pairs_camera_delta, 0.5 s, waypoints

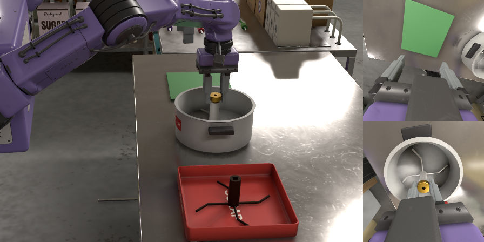R 84 -60 1406, -2 88 47, 99 -5 14, 30. L 10 -253 1625, -2 88 48, 17 47 -86, 94. Base. Camera 1616, 2 -88 -48

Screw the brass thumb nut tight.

R: position x=+0 y=+0 z=+0 rotation rx=-0.4 ry=+17.9 rz=+9.4 grip=-29 | L: position x=+0 y=+0 z=+0 | base forward=+0 left=+0 turn_left=+0.0
